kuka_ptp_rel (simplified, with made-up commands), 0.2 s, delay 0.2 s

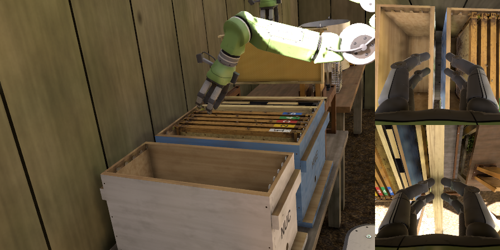R joints 20 19 81 13 60 -147 130, 563 -373 1063, 0 0 -100, 0 -100 0, 11, tips 18 -12 145, 18 15 145, -18 15 146, -18 -15 145. L joints 14 -24 71 63 37 -97 106, 576 290 936, 50 0 -87, 0 -100 0, 30, tips 18 23 147, 18 -23 146, -18 -23 147, -18 23 146. Torso joints 740. Base. Camera 73 1298 1276, 47 -82 -33, -88 -46 -13

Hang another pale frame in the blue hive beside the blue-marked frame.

R: PTP_REL {A1 -4.65, A2 -3.21, A3 2.76, A4 1.16, A5 1.42, A6 -1.72, A7 6.08}
R: GRIP(0.2)
L: PTP_REL {A1 -0.01, A2 -0.31, A3 0.56, A4 -0.56, A5 -0.18, A6 0.41, A7 -0.20}
L: GRIP(29.9)
